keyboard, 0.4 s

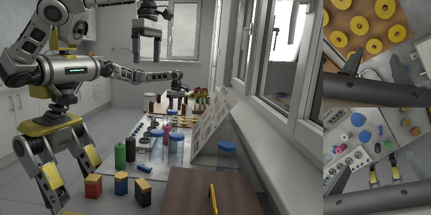R -47 20 748, 0 100 0, -49 0 -87, 110. L 95 332 1318, 0 100 0, -80 0 -60, 54. Base. Camera 420, 1 24 97, 100 -3 0

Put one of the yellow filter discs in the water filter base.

L> d2 f24 w7 e1
